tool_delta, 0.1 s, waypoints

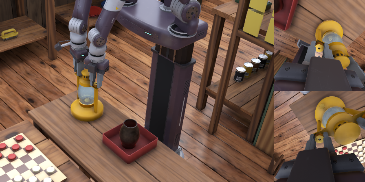R -187 987 1498, 0 100 0, 47 0 -88, 25. L -101 986 1409, -1 100 0, -90 0 44, 23. Base. Camera 1983, 4 58 81, 100 -8 0

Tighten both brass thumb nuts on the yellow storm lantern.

R500499500500500551475 L500501500501500550477 B500499501
